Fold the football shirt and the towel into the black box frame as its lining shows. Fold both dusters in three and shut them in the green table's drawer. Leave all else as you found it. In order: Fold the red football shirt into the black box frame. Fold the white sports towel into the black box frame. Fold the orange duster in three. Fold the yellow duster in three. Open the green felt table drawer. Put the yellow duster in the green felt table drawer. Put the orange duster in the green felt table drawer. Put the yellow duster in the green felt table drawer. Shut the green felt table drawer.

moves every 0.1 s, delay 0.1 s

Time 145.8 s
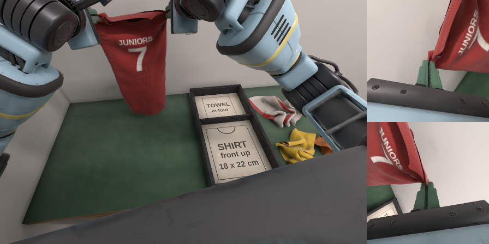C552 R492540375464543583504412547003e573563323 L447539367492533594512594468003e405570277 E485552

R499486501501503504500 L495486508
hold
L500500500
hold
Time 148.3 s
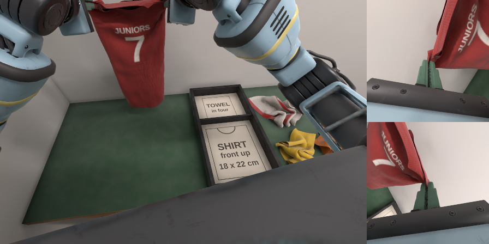C552 R491536375465541584508412546003e572562323 L445536369493531595507595470003e405568278 E485552

L501500500e523520504
Le526521503
Le528519502
L500501500e530519502
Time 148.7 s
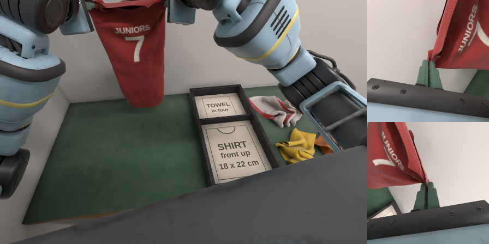C552 R491536375465541584508412546003e571562323 L446536369493531595507595469003e416577279 E485552

Le524514502
hold
R500499500500500501500 L499499500
hold
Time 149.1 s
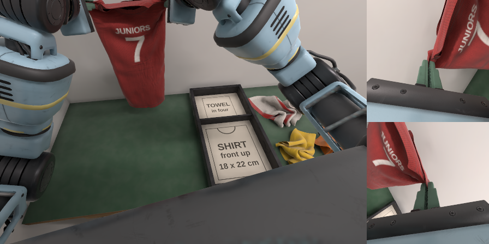C552 R491536375465541584508412546003e571562323 L446536369493531595507595469003e422580279 E485552

hold
hold
hold
hold
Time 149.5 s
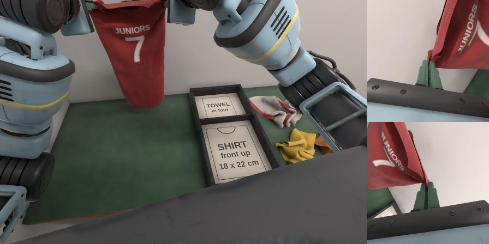C552 R491536375464541584509412546003e572562323 L446536369492531595507595470003e422580279 E485552

hold
hold
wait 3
R499503511500501499500 L499503511
R497507521 L498507522499499500500
